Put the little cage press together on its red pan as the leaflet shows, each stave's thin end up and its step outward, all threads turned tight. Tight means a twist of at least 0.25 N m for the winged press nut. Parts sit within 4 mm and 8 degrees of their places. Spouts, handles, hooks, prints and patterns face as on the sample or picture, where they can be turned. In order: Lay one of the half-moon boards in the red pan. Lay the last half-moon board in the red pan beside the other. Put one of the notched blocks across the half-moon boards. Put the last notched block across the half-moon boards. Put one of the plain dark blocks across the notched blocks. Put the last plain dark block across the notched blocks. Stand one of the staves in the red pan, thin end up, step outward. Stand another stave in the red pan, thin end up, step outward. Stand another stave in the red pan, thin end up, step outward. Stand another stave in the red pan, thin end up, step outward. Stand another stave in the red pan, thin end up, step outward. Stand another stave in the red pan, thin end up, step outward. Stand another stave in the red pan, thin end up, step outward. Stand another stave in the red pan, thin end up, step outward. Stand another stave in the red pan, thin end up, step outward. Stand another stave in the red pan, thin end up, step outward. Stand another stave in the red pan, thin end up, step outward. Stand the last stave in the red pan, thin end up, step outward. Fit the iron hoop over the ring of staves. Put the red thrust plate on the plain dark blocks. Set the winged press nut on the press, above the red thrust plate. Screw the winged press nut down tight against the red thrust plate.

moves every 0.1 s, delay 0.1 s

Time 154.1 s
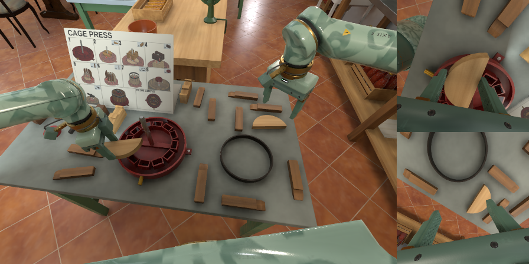C555 R559605342512599499443508582082e607543296 L435625321515599497495504600057e377550273

R508553537505528497500 L528515509503519497500
R508552534505528497500 L520511505502511498500
R507549531505526497500 L513507502501505499500
R506542525505523498500
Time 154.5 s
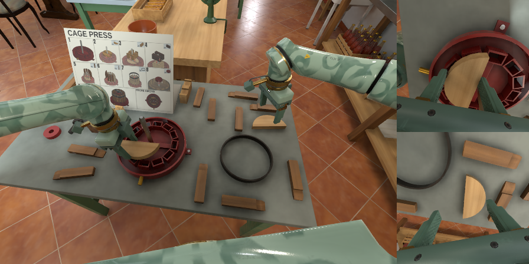C555 R562624354515599498475505597082e599552300 L443630323517598497514501599057e383553278

R504534520505519498500 L502500500
R503523513504512499500
R501514507502506500500
R500506502501502500500
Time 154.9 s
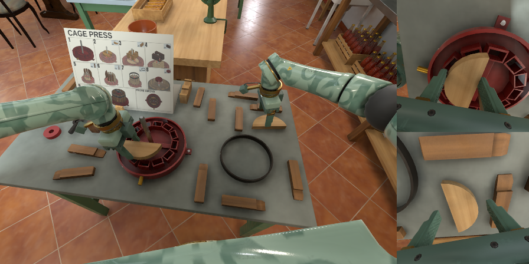C555 R564637362517598499498501600082e590560303 L444630324517598497514501599057e384554278

R500501500501501500500
R500499500
hold
hold
hold
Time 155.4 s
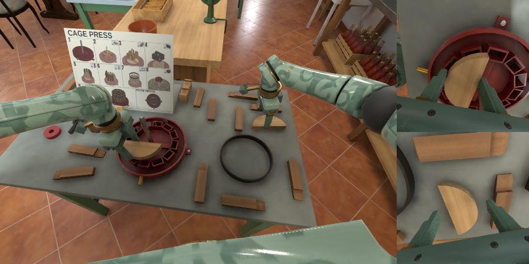C555 R564638362517598500500500600082e589561303 L444630324517598497514501599057e384554278

hold
R500498500
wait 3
R500503498 L502500500
R500506498 L504500501
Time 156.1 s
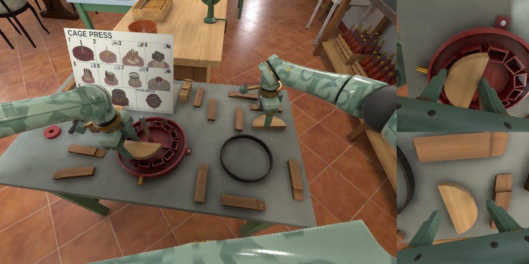C555 R564638362517598500500500600082e589561303 L444630324517598497514501599057e384554278

R501510497 L508501502501501500500
R501512498 L510501503
R501511498e498510497 L510502503500501501500
R500507499501499500500 L508503503
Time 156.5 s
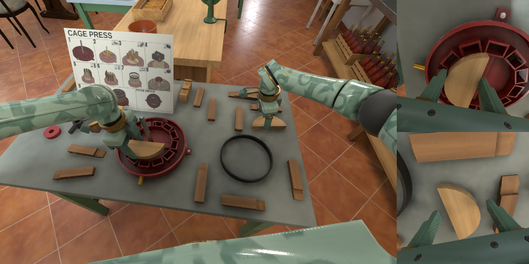C555 R564642361517598500500500600082e588563302 L447631325517599497515500599057e386554280

L506504502
R500500500 L503505501
L501506500
L500508499
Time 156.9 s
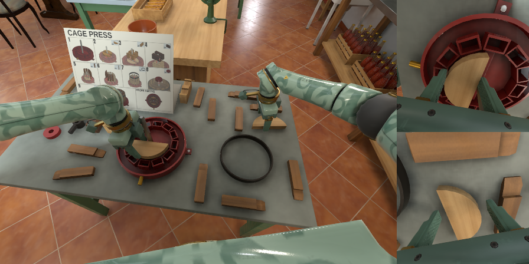C555 R564643361517598501499500600082e588565301 L449633326516599497516500599057e389556282

L500507499
L500505499
L500502500
hold
